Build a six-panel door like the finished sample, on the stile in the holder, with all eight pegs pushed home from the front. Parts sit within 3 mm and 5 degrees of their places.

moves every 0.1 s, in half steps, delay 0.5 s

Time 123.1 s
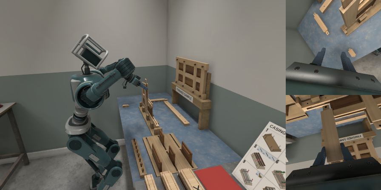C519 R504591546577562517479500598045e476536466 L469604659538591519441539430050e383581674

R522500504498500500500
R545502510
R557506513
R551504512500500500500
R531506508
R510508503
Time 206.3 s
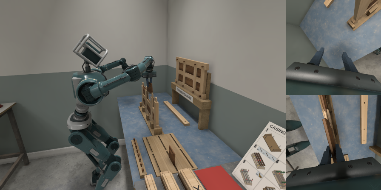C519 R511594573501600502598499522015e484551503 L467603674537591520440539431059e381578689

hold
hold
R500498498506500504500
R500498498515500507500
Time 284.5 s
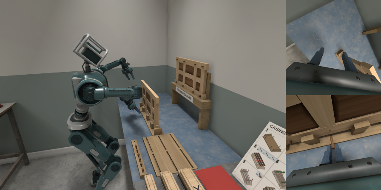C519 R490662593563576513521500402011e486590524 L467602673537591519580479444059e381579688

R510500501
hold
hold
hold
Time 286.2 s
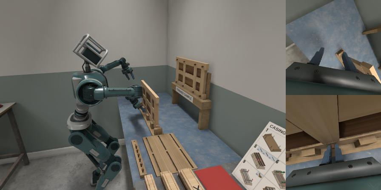C519 R500662595563577513521499402016e487589522 L467602673537591519580479444059e381579688

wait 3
R484492495e500490502
R467486493e500484504
R463486493e500492502
R473490494e500498500
R486494497e500498500
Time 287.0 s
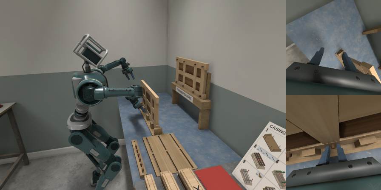C519 R500662595563577513522499402022e487589522 L467602673537591519580479444059e381579688

Re500500500
hold
hold
hold
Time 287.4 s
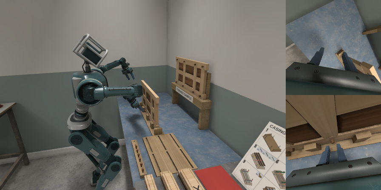C519 R494659594563577513522499402022e487587523 L467602673537591519580479444059e381579688

hold
B499497501
B498493503
R500500498 B497489504
B497486505
B496482507
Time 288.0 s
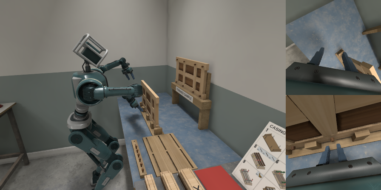C519 R494659594563577513522499402022e487587523 L467602673537591519580479444059e381579688

B495479509
B495476510
B494473510
B493470511
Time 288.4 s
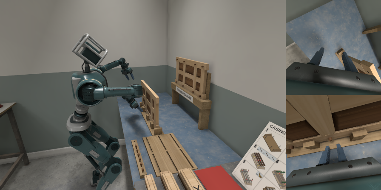C519 R493659591563577514522499403022e487587520 L466602670537591519581479445059e380579684

B493468512
B493466514
B492464514
B491463515
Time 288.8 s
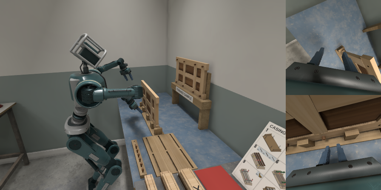C519 R492659584562577515525499403022e488587512 L463602662536591520582479447059e376579674

B491461515
B491460516
B491459516
B491460516
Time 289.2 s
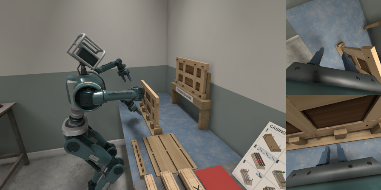C519 R491659573561577518529499404022e489587502 L459602650536591522584479451059e371579659

B491460516
B491460515
B492461515
B492462515
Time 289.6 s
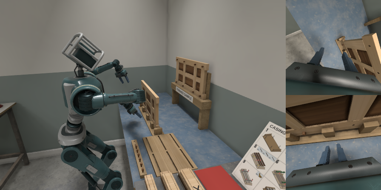C519 R490659561561577521533499406022e491587489 L454602636535591524586479454059e367579641

B492464514
B492465513
B493468513
B493470512
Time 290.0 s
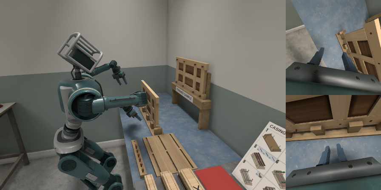C519 R490659548560577523537499407022e494587477 L450602622534591525588479458059e363579623

B494473511
B494475509
B495478509
B496482507
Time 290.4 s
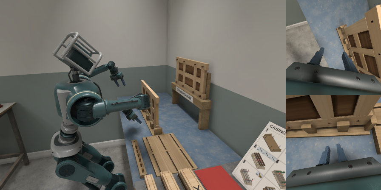C519 R490659537559577526541499409022e498587466 L448602609533591526590479462059e360579606

B497486506
B497489504
B498492503
hold
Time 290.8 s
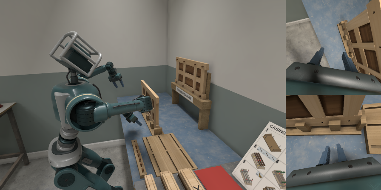C519 R490659529558577527544499410022e500587458 L446602600532591527591479465059e359579595

hold
hold
hold
hold
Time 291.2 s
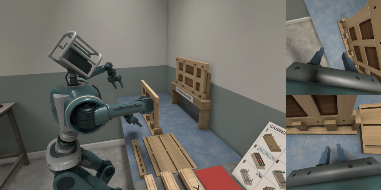C519 R490659525558577528545499411022e501587455 L445602596531591528592479466059e358579589

R499500492499500510513
R497498482496502520500
R495496466494502529500
R494496456493502535500
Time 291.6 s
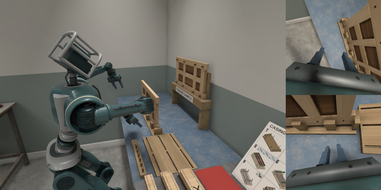C519 R490659525557577528545499411022e501587455 L445602596531591528592479466059e358579589

R494494450493502539500
R494492448491504539500e527492434
R492492448491504539500e521494438
R492492450489504539500e517500440
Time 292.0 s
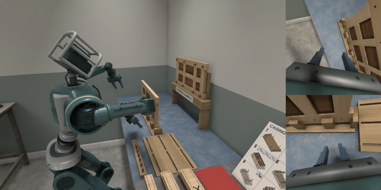C519 R490658522548584526544502410035e504587449 L445602596531591528592479466059e358579589

R492492450489504539500e513504443
R494490450489504539500e511502443
R492490448489504537500
R492490448487504537500
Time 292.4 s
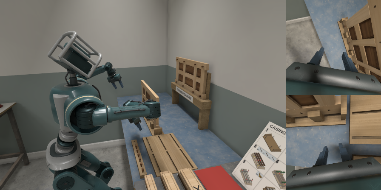C519 R488657511523595520540509409035e510586436 L445602596531591528592479466059e358579589

R492490450485504537500
R494490450485504537500
R494488450485504537500
R494486450485504537500
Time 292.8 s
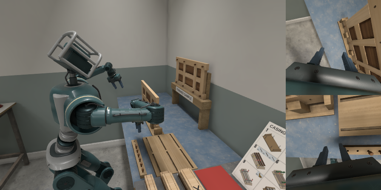C519 R487655500496599512535512407035e513586424 L445602596531591528592479466059e358579589

R492486448485502535500
R492486448485502535500
R494484448483504536500
R494486448483502536500
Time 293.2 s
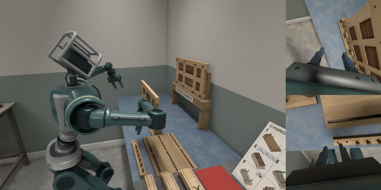C519 R485652488466594501528511405035e513589415 L445602596531591528592479466059e358579589

R496488448483502536500
R496492452483502536500
R495510466486502527500e498512496
R496526480489500517500e496518502
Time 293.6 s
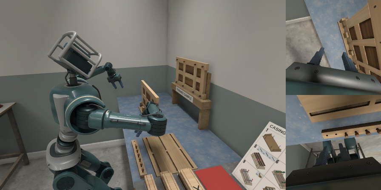C519 R484649479446584493524507403035e512592408 L445602596531591528592479466059e358579589

R499528492495500508500e496518504
R500520498e498510506
R500510500
R500504500
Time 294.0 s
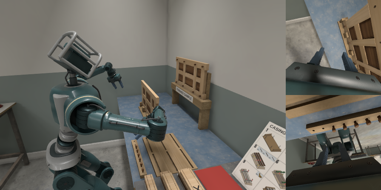C519 R483648469428567485521501402035e511595405 L445602596531591528592479466059e358579589

hold
hold
hold
R498512500
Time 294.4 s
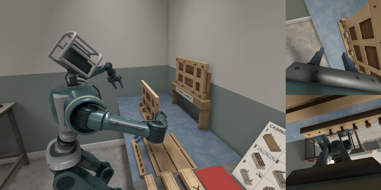C519 R483652468425564484521500402035e511598406 L445602596531591528592479466059e358579589

R496526498498498500500
R496538498
R500542498500500500489
R500534500
R500522500
R500510500
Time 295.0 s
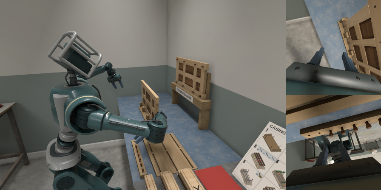C519 R482654468425564484521500402035e511599406 L445602596531591528592479466059e358579589

R500504500
hold
R500500500500500500476
hold
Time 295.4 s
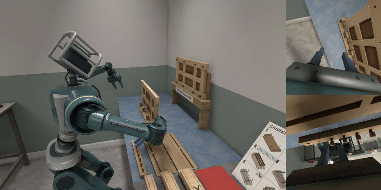C519 R482662468425564483522500402024e510602407 L445602596531591528592479466059e358579589

hold
hold
hold
hold
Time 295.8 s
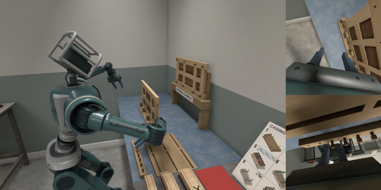C519 R482663468425564483522499402024e510602407 L445602596531591528592479466059e358579589

R500492500
R500480500
R500464500
R500452500
R500454500
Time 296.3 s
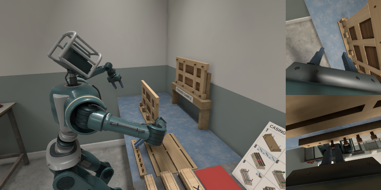C519 R482663468425564483522499402012e510602407 L445602596531591528592479466059e358579589

R500468500
R500482500
hold
hold
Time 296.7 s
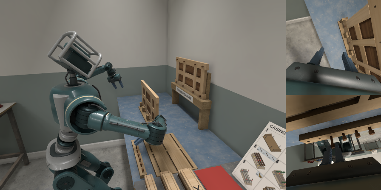C519 R482656468425564483522500402012e511600406 L445602596531591528592479466059e358579589

hold
R500500504502500496500
R501500510503502492500
R502502524509504485500e504484504
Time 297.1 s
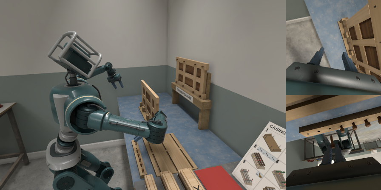C519 R482651468425564483522499402012e511598405 L445602596531591528592479466059e358579589

R503506538510506479500
R502510554514508471500
R503512564515508467500
R505512568517508466500
R508510570517508466500
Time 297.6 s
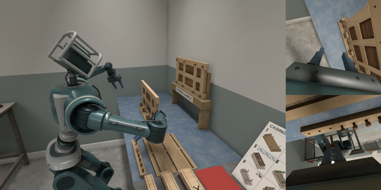C519 R482651469427567485521500402012e511596405 L445602596531591528592479466059e358579589

R508510570517510464500
R505512568517510464500
R505510568517508464500
R507510566517508466500
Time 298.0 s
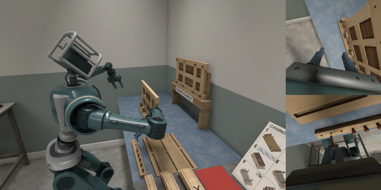C519 R483653481443582495517506402012e512594410 L445602596531591528592479466059e358579589

R507508566517510466500
R507508566517510464500e496484548
R507506566515508465500e494482553
R507506564515508465500
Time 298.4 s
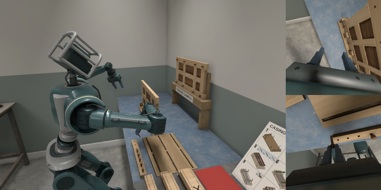C519 R484656495465593509513515402012e512592418 L445602596531591528592479466059e358579589

R509506563515508467500
R507506566517508466500
R507504566517510464500
R507504566515510465500
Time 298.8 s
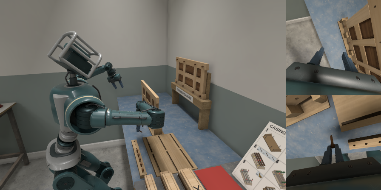C519 R486658509490597522512523403012e512589428 L445602596531591528592479466059e358579589

R507504566515508465500
R509504565515508465500e465510567
R511504565515508465500e461508567
R513504561515508467500
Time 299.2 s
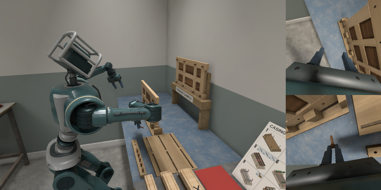C519 R487659523516593533513531406012e508589440 L445602596531591528592479466059e358579589

R524508548512508473500
R535510531509506481500
R536510517505502490500
R527508508502500496500
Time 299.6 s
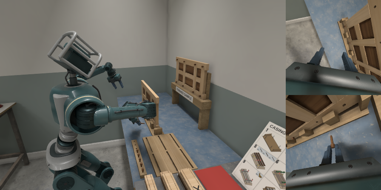C519 R489659537540582541516538409012e501591454 L445602596531591528592479466059e358579589

R516506503
R510504501
hold
hold
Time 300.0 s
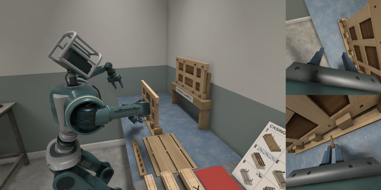C519 R495661547556569545519542411012e496595460 L445602596531591528592479466059e358579589

hold
hold
hold
R512498501
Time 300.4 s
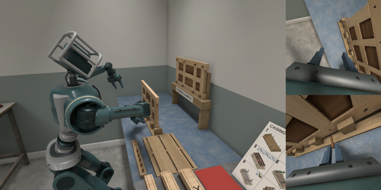C519 R498662547556569545519542411012e497595460 L445602596531591528592479466059e358579589

R524496502498502502500e504490498
R526496504e502492500
R520498504e502496498
R516502505e502496498
R516500503e502500498
Re502500498
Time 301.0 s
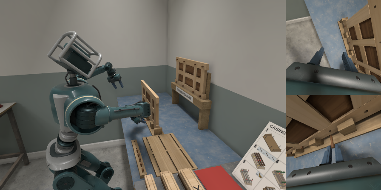C519 R500662547556570544518542411012e497595459 L445602596531591528592479466059e358579589

R504500500
hold
hold
R516500505
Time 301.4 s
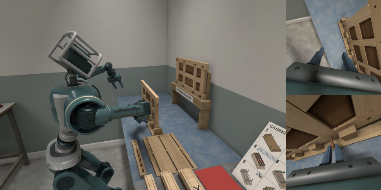C519 R504662548556570544518542411012e497594459 L445602596531591528592479466059e358579589

R533500507
R531500506
R520500504
hold
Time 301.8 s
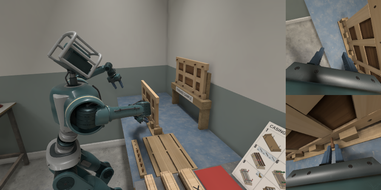C519 R504662548556570544518542411012e498594459 L445602596531591528592479466059e358579589

hold
hold
R504500500500500498514
R502500500500500500510
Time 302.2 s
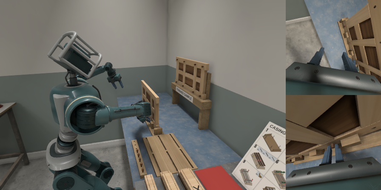C519 R510662550556570544518542411012e498594458 L445602596531591528592479466059e358579589

hold
hold
hold
hold
R500500500
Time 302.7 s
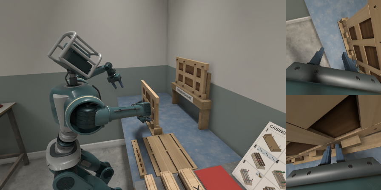C519 R510662550556570544518541411022e498594458 L445602596531591528592479466059e358579589

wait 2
R476490496e500488502
R453480486500500504513e506484496
R447478464499498518500e522478474
R461484441500496530500
R474488428499496536500
R480490425499496538500
R484492425497496538500
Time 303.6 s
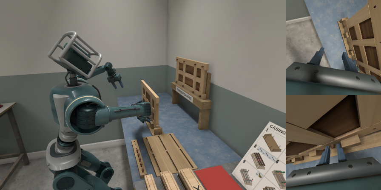C519 R507660549555570544518542411022e498593458 L445602596531591528592479466059e358579589

R486494423497496538500e529488415
R486492425497496538500
R484492425495498539500
R484492425493498539500
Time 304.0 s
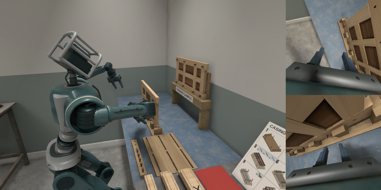C519 R499657537539581545511544411035e507590443 L445602596531591528592479466059e358579589

R484492425493496539500
R486492425493496539500
R486492425491498537500
R484490425491498537500e496498430
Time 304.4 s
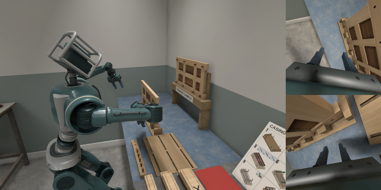C519 R496655521514589544501544410035e512588425 L445602596531591528592479466059e358579589

R486490425491496537500
R486488425489496537500
R486488423487496537500
R486488421487496537500
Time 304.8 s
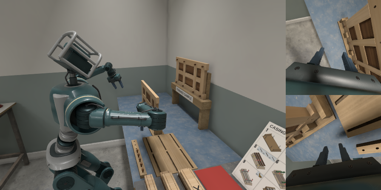C519 R493653505489591539491539408035e513588409 L445602596531591528592479466059e358579589

R486488421487496537500
R486486423487496535500
R488488423485496535500
R488490421485496535500e485500465
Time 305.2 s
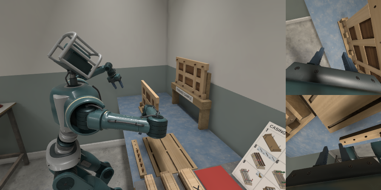C519 R490651489465588532484529405035e511589396 L445602596531591528592479466059e358579589

R488496427485496533500
R490512449488496525500
R494530472491496517500
R499528490
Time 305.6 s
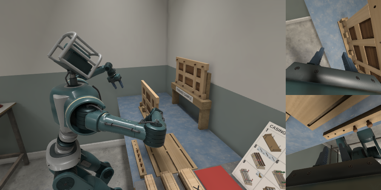C519 R487648473442578523481515403035e508591386 L445602596531591528592479466059e358579589

R500520496
R500510500500500500500
hold
hold
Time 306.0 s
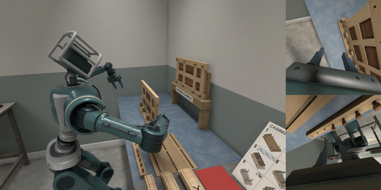C519 R484649460427566515481502402035e506592382 L445602596531591528592479466059e358579589

R500500500
hold
hold
R500512498498500502500
